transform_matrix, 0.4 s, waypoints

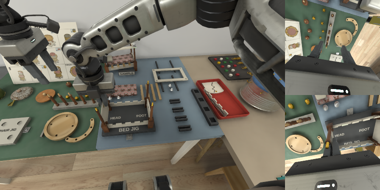R 392 106 103, 0 0 -100, -1 -100 0, 4. L 451 266 207, 0 0 -100, -100 1 0, 59. Base. Head -6 49. Camera 117 -9 443, 66 -7 -75, -11 -99 0
right matrix: 1.000 -0.010 0.000 0.392 -0.010 -1.000 0.000 0.106 0.000 0.000 -1.000 0.103; gripper: 0.004
left matrix: -0.008 -1.000 -0.001 0.451 -1.000 0.008 0.001 0.266 -0.001 0.001 -1.000 0.207; gripper: 0.059
base: 0.000 0.000 0.000
head: -0.112 0.851

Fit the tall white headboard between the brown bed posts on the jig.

right matrix: 1.000 -0.010 0.000 0.392 -0.010 -1.000 0.000 0.106 0.000 0.000 -1.000 0.102; gripper: 0.022
